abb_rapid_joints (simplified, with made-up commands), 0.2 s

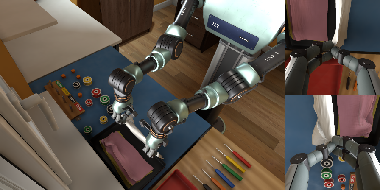R joints 48 -15 54 -10 -102 9, 637 -100 129, 0 0 -100, 100 -1 0, 0, tips 0 -4 142, 12 7 145, -12 6 144. L joints 49 -16 52 -11 -101 10, 637 89 130, 0 0 -100, -100 0 0, 0, tips 0 6 143, 12 -6 144, -12 -7 144. Torso joints 706. Base. Camera 909 257 837, -46 -44 -77, -73 68 5
T_ROB_R: MoveAbsJ [47.9,-15.0,53.5,-10.2,-102.0,9.4], v10, fine, tool0;
T_ROB_R: g_MoveTo 0.0;
T_ROB_R: Set_thumb [0.0,-4.4,142.4];
T_ROB_R: Set_index [11.5,6.7,144.6];
T_ROB_R: Set_middle [-11.5,5.9,144.1];
T_ROB_L: MoveAbsJ [48.7,-16.0,52.0,-10.8,-101.4,9.9], v10, fine, tool0;
T_ROB_L: g_MoveTo 0.0;
T_ROB_L: Set_thumb [0.0,6.1,143.0];
T_ROB_L: Set_index [11.5,-6.0,144.5];
T_ROB_L: Set_middle [-11.5,-7.0,144.1];
Set_torso [705.5];
Set_base [0.0,0.0,0.0];

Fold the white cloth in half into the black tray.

T_ROB_R: MoveAbsJ [47.1,-15.2,55.2,-10.6,-102.7,9.2], v80, fine, tool0;
T_ROB_R: g_MoveTo 0.3;
T_ROB_R: Set_thumb [0.0,17.7,128.0];
T_ROB_R: Set_index [11.5,-12.1,134.8];
T_ROB_R: Set_middle [-11.5,-11.6,134.9];
T_ROB_L: MoveAbsJ [47.9,-16.2,53.8,-11.2,-102.2,9.7], v80, fine, tool0;
T_ROB_L: Set_thumb [0.0,-18.1,126.9];
T_ROB_L: Set_index [11.5,11.7,135.0];
T_ROB_L: Set_middle [-11.5,11.0,134.5];
Set_base [12.6,-1.0,0.0];
